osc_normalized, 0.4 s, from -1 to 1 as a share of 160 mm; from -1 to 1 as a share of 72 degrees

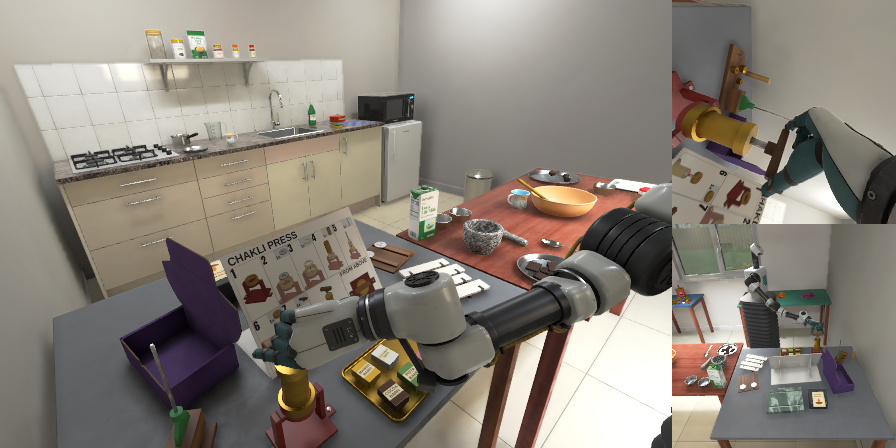R 707 -394 235, 33 -85 -42, 94 35 1, 65, tips 15 -10 124, 16 98 126, 6 44 74, -10 40 64, -22 39 57. Base. Camera 770 -4 594, -33 -85 -41, -93 38 -5

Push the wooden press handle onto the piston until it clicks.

[-0.124, -0.045, 0.129, 0.000, 0.000, 0.000, -0.37, 0.000, 0.000, 0.000, 0.000, 0.000, 0.000, 0.000, 0.000, 0.000, 0.000, 0.002, 0.006, 0.000, 0.000, 0.000, 0.000, 0.000, 0.000]
